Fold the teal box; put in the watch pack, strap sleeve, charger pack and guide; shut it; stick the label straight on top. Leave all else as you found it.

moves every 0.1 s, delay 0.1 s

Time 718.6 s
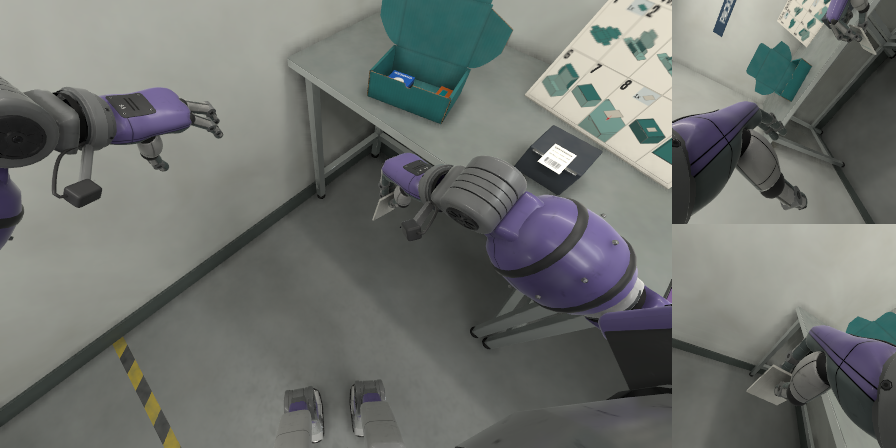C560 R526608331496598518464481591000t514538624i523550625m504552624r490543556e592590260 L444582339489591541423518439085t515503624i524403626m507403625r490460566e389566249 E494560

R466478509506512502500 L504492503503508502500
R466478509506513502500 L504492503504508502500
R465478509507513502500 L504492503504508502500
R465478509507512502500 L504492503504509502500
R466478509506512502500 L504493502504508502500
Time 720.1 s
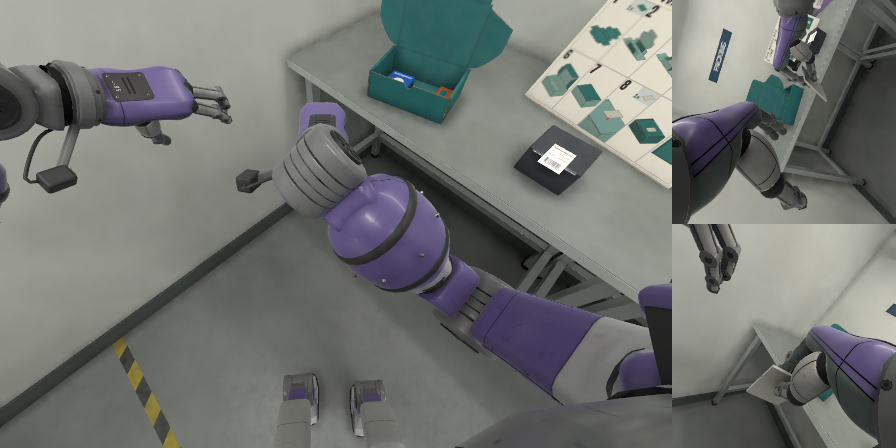C560 R496588340500593537501463593000t514538624i523550625m504552624r490543556e551597274 L448575342495584553409518462085t515503624i524403626m507403625r490460566e388563252 E494560

B524507479
B533509472
B541511465
B548512459
B553513454
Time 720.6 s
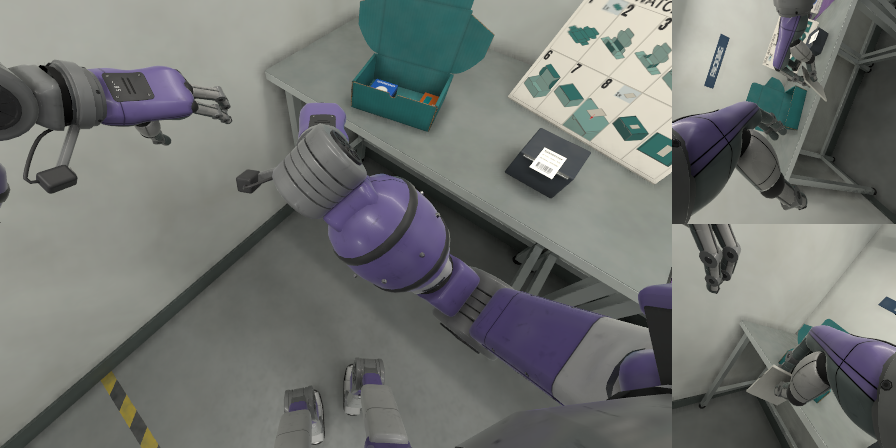C560 R496588340500593538501462593000t514538624i523550625m504552624r490543556e552597273 L448575342495584553409518462085t515503624i524403626m507403625r490460566e389563249 E494560

B558514450
B563516445
B565516444
B566516443
B567516442
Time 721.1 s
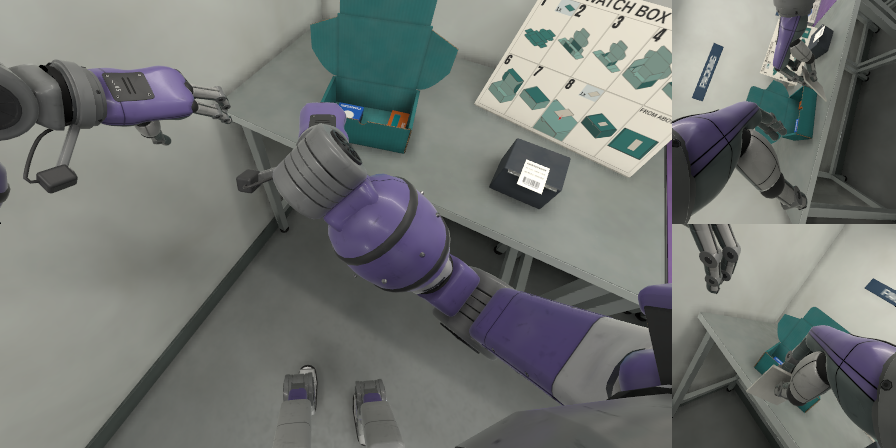C560 R496588340500593537501463593000t514538624i523550625m504552624r490543556e552597272 L448575342495585553409518462085t515503624i524403626m507403625r490460566e390563247 E494560

B568516441
R500500501 B566516443
B562515446
B559514448
B553513453
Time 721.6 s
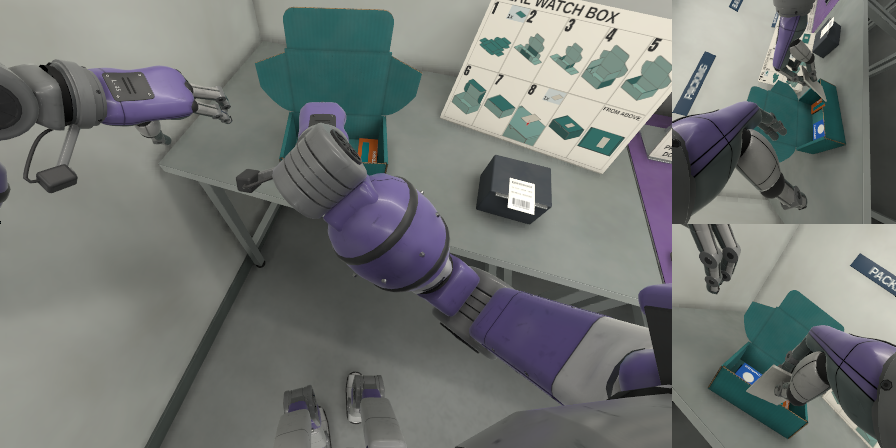C560 R496588340500593537501463593000t514538624i523549625m504552624r490543556e552597274 L448575342495585553409518462085t515503624i524403626m507403625r490460566e389563252 E494560

B547512459
B539510466
B531509473
B523507480
B514504487
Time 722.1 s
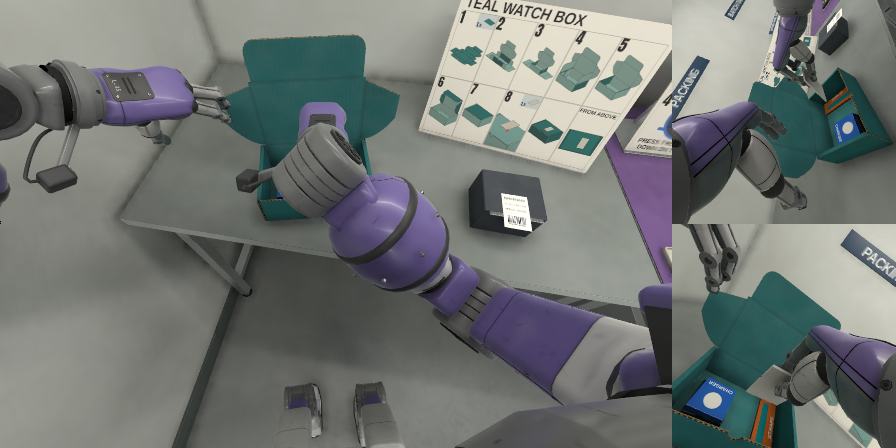C560 R496588340500593537501463593000t514538624i523549625m504552624r490543556e551597273 L448575342495585553409518462085t515503624i524403626m507403625r490460566e389563250 E494560

Rt506532484i494479489m500485491 B506501495
hold
hold
Rm498488493
hold
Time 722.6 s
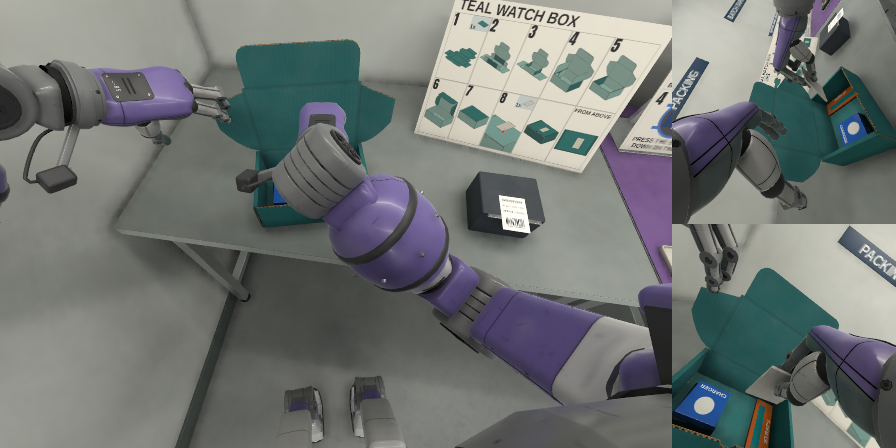C560 R496588340500593537501463593000t514538624i524549625m507552624r490543556e551597275 L448575342495584553409518462085t515503624i524403626m507403625r490460566e388563253 E494560

hold
Rm500485491
hold
hold
Rm498488493
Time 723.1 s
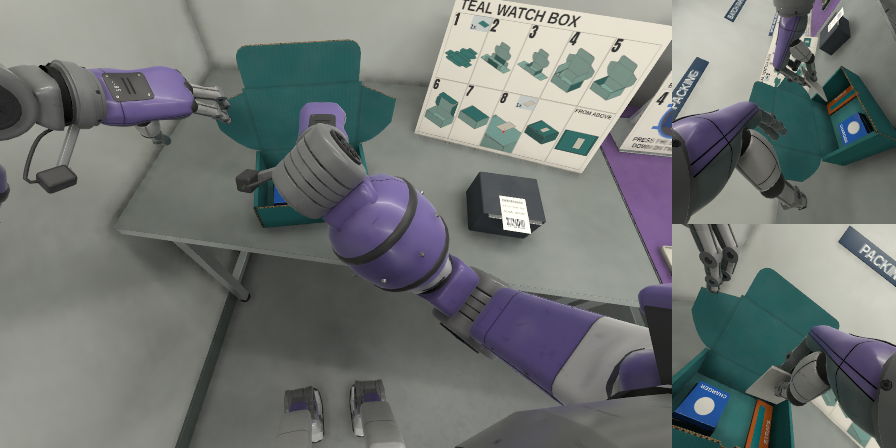C560 R496588340500593537501463593000t514538624i524549625m507552624r490543556e551597274 L448575342495585553409518462085t515503624i524403626m507403625r490460566e388563252 E494560

R500501501
R500507505502501501500m499487492
R500515511504501502500m503483489
R499518513505502502500
R499518514505502502500m501484490e512499500
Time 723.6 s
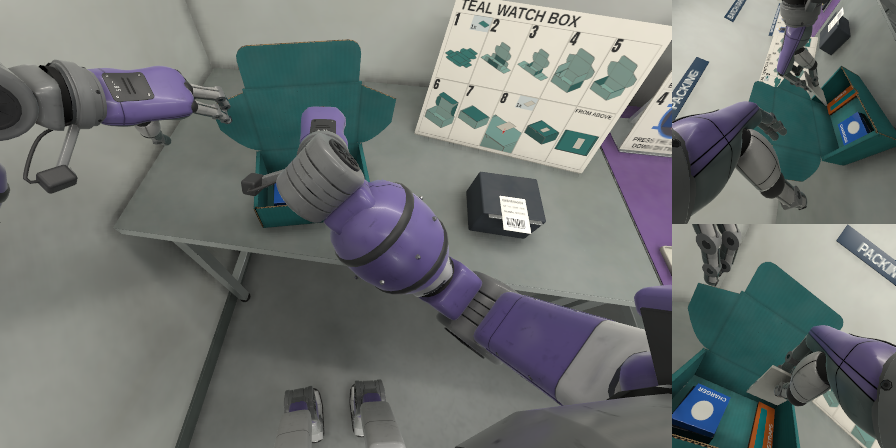C560 R496592344499591541503459591000t514538624i523549625m504552624r490543556e553597273 L448575342495585553409518462085t515503624i524403626m507403625r490460566e388563252 E494560

R500517514505502502500m500486492e516496506
R501517514505502503500
R500517513505501503500m499488493
R499517512505501502500
R499519510
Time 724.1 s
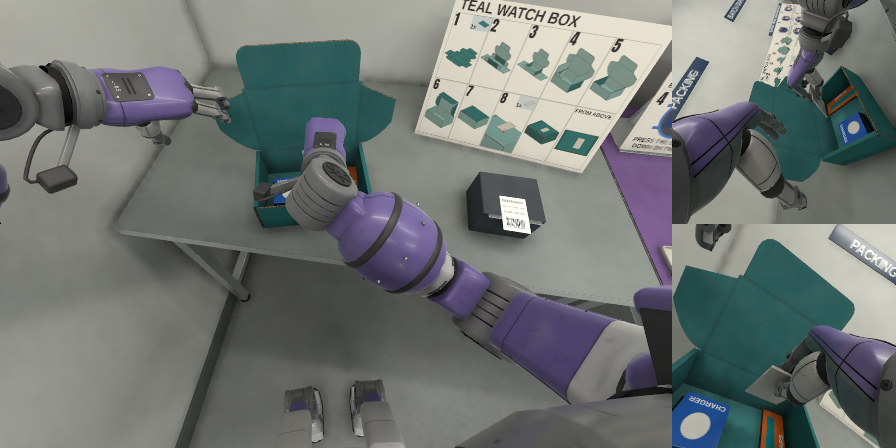C560 R496601351497587549508451587000t514538624i524549625m505552624r490543556e558597273 L448575342495585553409518462085t515503624i524403626m507403625r490460566e388563252 E494560

R500520507m500486491e503501498
R500521505
R500521505
R500521505500500501500
R500521504
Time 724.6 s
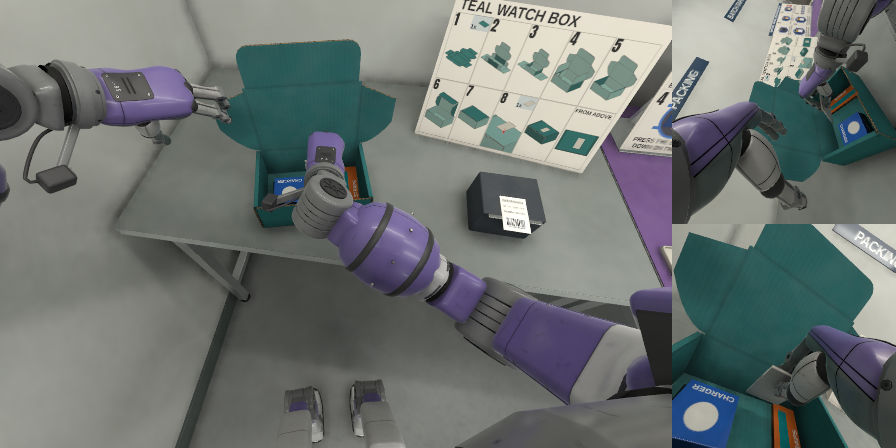C560 R496614355497586550509450586000t514538624i524549625m505552624r490543556e559598270 L448575342495585553409518462085t515503624i524403626m507403625r490460566e388563252 E494560

R500513503
hold
hold
hold
R500501500
R500502500
